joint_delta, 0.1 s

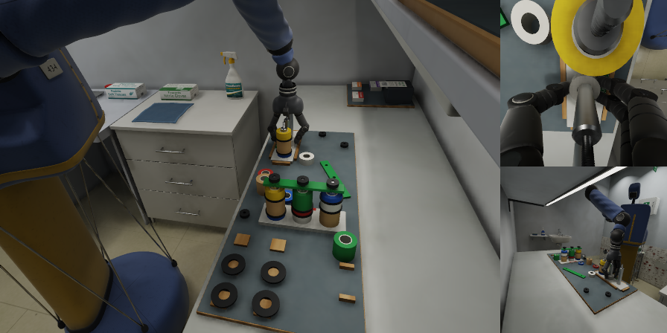R joints 105 5 -128 85 -55 18 15, 817 58 51, -1 -1 -100, -91 41 0, 42, tips 0 -33 176, 15 32 178, -15 31 178. Torso joints 703. Camera 561 -896 600, 9 82 -56, 98 -16 -8

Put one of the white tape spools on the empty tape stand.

R500500500500500500500486t500502499i500497500m500498499
